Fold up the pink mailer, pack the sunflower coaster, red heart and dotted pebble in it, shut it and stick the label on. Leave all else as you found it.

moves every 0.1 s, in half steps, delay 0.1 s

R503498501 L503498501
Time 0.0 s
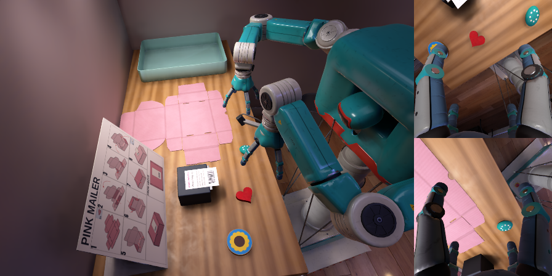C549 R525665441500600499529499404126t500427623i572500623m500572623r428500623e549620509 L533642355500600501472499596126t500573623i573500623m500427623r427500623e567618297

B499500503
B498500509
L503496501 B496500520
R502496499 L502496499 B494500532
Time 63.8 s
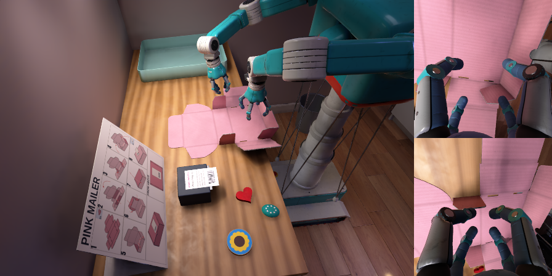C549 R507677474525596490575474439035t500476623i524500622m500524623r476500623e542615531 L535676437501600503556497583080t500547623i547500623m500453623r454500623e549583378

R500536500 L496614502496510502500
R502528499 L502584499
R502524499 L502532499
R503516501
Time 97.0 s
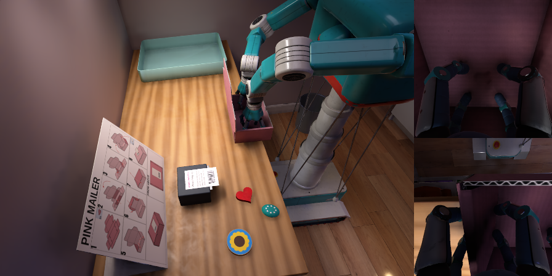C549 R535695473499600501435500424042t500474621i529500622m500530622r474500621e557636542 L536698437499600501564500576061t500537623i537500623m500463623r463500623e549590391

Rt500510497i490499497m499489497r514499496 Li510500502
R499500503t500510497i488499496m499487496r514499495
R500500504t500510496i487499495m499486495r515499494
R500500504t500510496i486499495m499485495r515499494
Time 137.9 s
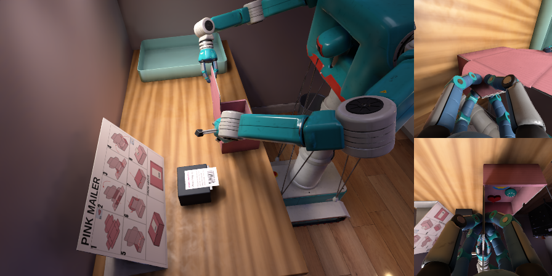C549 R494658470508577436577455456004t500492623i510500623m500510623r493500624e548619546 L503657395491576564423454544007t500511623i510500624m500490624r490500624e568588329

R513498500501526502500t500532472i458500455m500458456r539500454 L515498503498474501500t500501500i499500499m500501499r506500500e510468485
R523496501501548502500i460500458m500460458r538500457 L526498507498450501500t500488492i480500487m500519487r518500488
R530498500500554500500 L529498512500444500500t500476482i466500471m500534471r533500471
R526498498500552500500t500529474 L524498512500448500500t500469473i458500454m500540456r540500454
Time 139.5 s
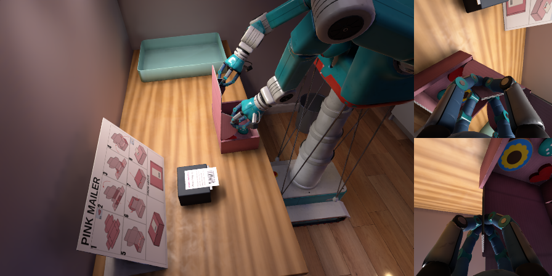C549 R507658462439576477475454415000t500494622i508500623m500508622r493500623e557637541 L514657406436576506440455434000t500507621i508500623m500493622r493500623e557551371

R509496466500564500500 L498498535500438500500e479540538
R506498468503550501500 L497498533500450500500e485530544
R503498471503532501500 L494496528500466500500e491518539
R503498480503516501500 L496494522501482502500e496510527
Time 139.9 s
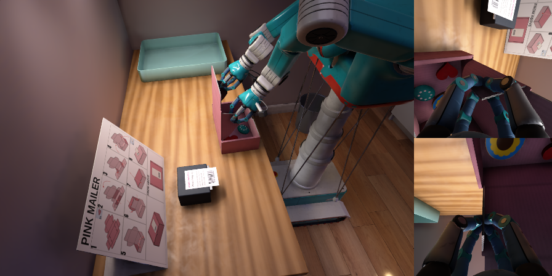C549 R508658456435576502444454431000t500494622i508500623m500507622r493500623e556640524 L513657412439577480470454416001t500507621i507500623m500493623r494500622e553557379

R502498487
R503498492502498499500
hold
hold
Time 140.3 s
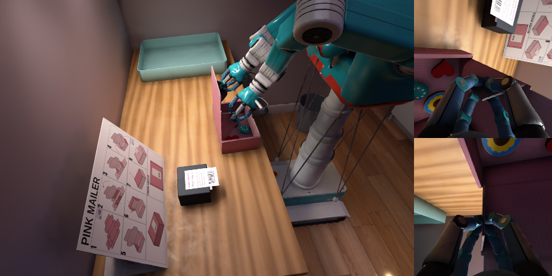C549 R508658456435576504442454433000t500494622i508500623m500507622r493500623e555640521 L513657412439576479472454416001t500507621i507500623m500493623r494500622e553558380

Rm500461459r539500454
R504498498500490500500 L500496504502510499500t500481486i469500474m501530475r529500474
R504498512502474499500 L503496492502526499500t500495498i492500496m500508496r508500496
R503498523502458499500 L508496480501540502500t500501500i501500500m500499500r499500500
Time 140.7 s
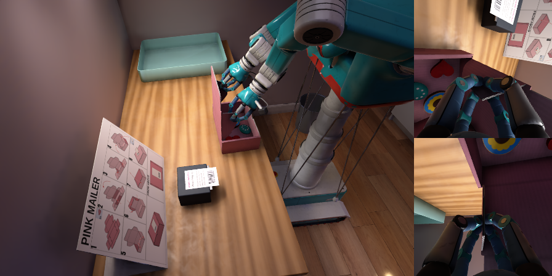C549 R508658457435576499447454429000t500494622i508500623m500507622r493500623e556640525 L513657411438577484465455418002t500508622i508500623m500493623r493500623e554557377

R500500525502452499500 L509496477501546502500t500502500i502500500m500498500r498500500e509496430
R497500524502454499500 L507498478502546499500t500503499i503500499m500497499r498500499e511510413
R494498523502456499500 L501498477501544497500t500505499i506500499m500494499r494500499e516520401
R491498523502458499500 L506494477500542500500t500516500i516500499m500483499r484500499e522512412
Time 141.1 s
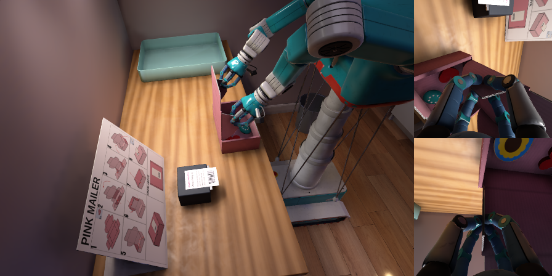C549 R507658462440577477474454415000t500494622i508500623m500507622r493500623e557637541 L514657406436577505440455434009t500512622i512500623m500489622r489500623e556558360

R492498520501462502500t500529475r539500453 L516476474501538502500t500525500i525500499m500477500r475500499e533490422
R493498517501466502500 L528460472500534500500t500527501i527500500m500473501r472500501e545478422
R492498515502468499500 L532454470500532500500t500525501i526500501m500473501r473500501e554478418
R492498511502472499500 L525462471505534502500t500515501e558494413
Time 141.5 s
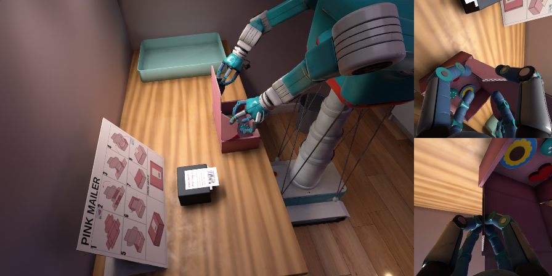C549 R506658465448576462498455411000t500494622i508500623m500507622r493500623e558632551 L519650401439576522425454452066t500541623i539500623m500462623r461500623e566555342

R495498507500484500500 L508488469516542510500e564538394
L493512465523548517500t500502500
L489520463524546519500
L490518467523540517500
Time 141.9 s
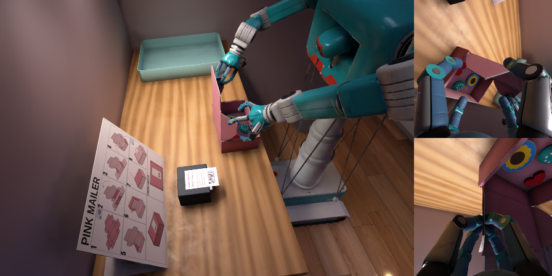C549 R505658466451576458504454411000t500494622i508500623m500507622r493500623e558631554 L518651394444565551417451472084t500549623i549500623m500451623r452500623e579568321

L489518474521538514500
Ri460500459r539500452 L484520479519538515500
L481522485519536515500e527610482
L473526492522540516500e507606501
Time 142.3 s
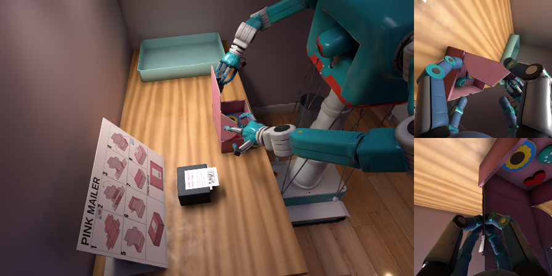C549 R505658466451576459504454411000t500494622i508500623m500507622r493500623e559631553 L515655389455551574417445488084t500549623i549500623m500451623r452500623e589590312

L462528500525546518500e483616527
L459532503525544518500e461606547
L461528502524540517500
L466524504521536514500
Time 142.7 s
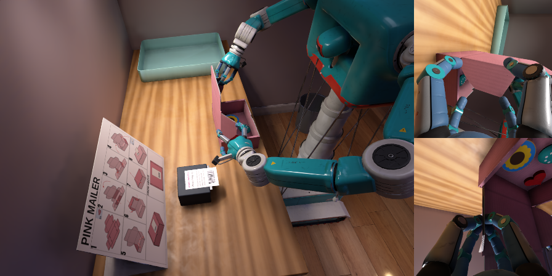C549 R505658466451576459504454411000t500494622i508500623m500507622r493500623e558631553 L507662390477531592424435503084t500549623i549500623m500451623r452500623e581612321

L476516501515526510500
hold
Rr539500450 L499498498501502502500
hold
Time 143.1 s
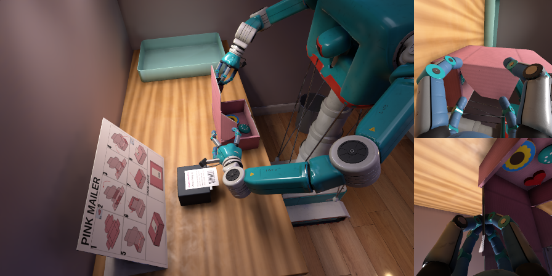C549 R505658466451576459504454411000t500494622i508500623m500507622r493500623e558631553 L504664390487524596428431507084t500549623i549500623m500451623r452500623e575618330

hold
L531496495
L563498487496504502500
L585508490480522513500
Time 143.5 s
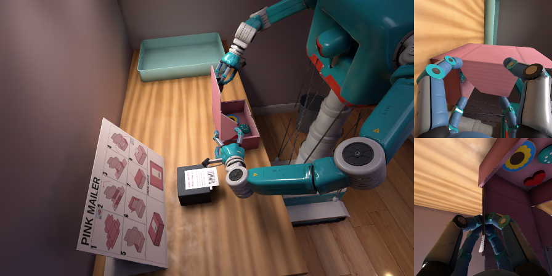C549 R505658466451576458504454411000t500494622i508500623m500507622r493500623e558631553 L510664389488525596428431509084t500549623i549500623m500451623r452500623e580616324

L590516503462540527500
L589520510454550533500
Rt500528476m501462460 L591520511453554531500
L585514524453552531500e484436495
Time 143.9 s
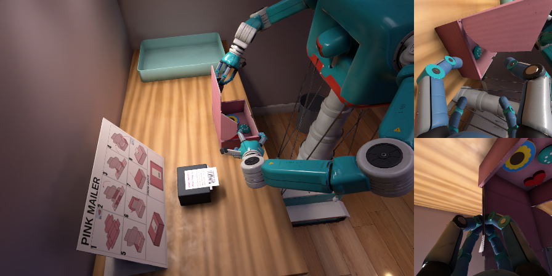C549 R505658466451576459504454411000t500494622i508500623m500507622r493500623e558631553 L530669390510554584455427552084t500549623i549500623m500451623r452500623e583606318

L574508543451552532500
L565500563451552532500
L548496574451552532500
L501494579452554534500
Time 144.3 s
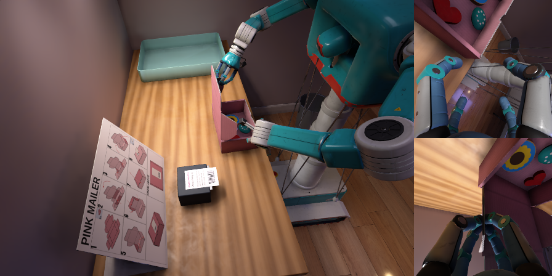C549 R505658466450576459504454411000t500494622i508500623m500507622r493500623e558631553 L544671404520586548504451587084t500549623i549500623m500451623r452500623e573591324

L450496578452554534500
L423496577451552532500
L416496578451550532500e424468661
L421502573454548533500
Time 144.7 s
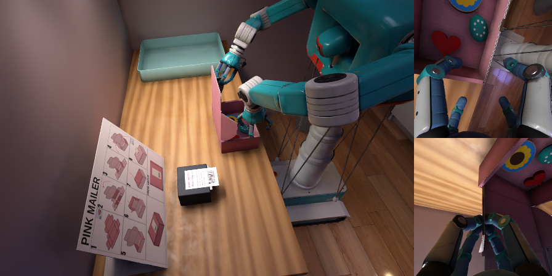C549 R505658466451576459504454411000t500494622i508500623m500507622r493500623e558631553 L530671418510599513542484590084t500549623i549500623m500451623r452500623e553583354

L431516566461542529500
Ri460499458m501462460r540499449 L457558543477526517500
L482590518
L499568503498502501500
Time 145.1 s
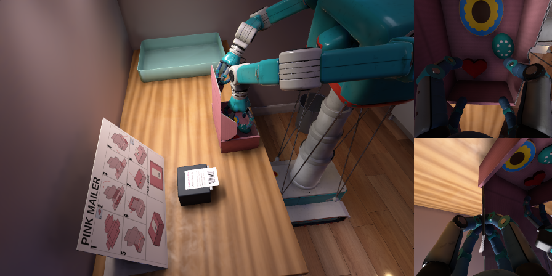C549 R505658466450576459504454411000t500494622i508500623m500507622r493500623e558631553 L519683427498600493560507580084t500549623i549500623m500451623r452500623e549590376

L502522499501500502500
hold
hold
L507518501501500497500
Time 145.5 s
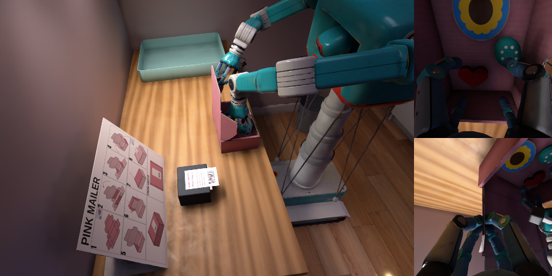C549 R505658466450576459504454411000t500494622i508500623m500507622r493500623e558631553 L519686427497600493560507580084t500549623i549500623m500451623r452500623e549593377

L513538502501498493500
L512536501
L504524500
Rt500528477i460499459m501462461r540499448 L494508497499500503500
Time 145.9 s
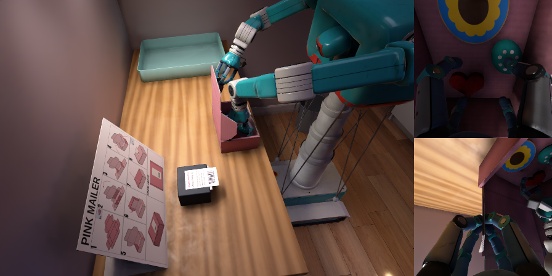C549 R505658466450576459504454411000t500494622i508500623m500507622r493500623e558631553 L521693427501600493559505580084t500549623i549500623m500451623r452500623e549598378

L488506490499500507500
L483504489497500508500
L482504487496500509500
L482504487495500512500t500496501
